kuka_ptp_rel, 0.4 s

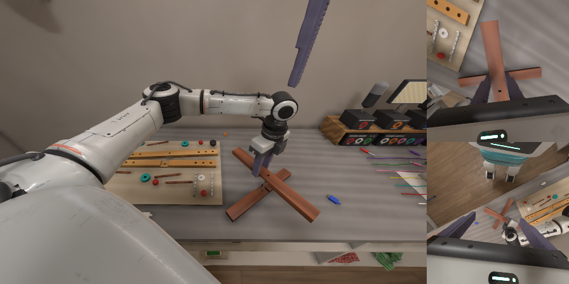R joints 149 2 -110 63 149 -105 59, 372 7 474, 0 0 -100, 0 100 0, 128. L joints 89 24 -91 82 89 -89 -51, 516 105 106, 0 0 -100, 94 -33 0, 39. Torso joints 351. Base. Head 36 40. Camera 139 49 530, 62 44 -64, 58 -81 0

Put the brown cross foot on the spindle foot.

L: PTP_REL {A1 -1.88, A2 0.38, A3 -0.56, A4 0.73, A5 -1.66, A6 1.97, A7 -0.10}
L: GRIP(29.4)
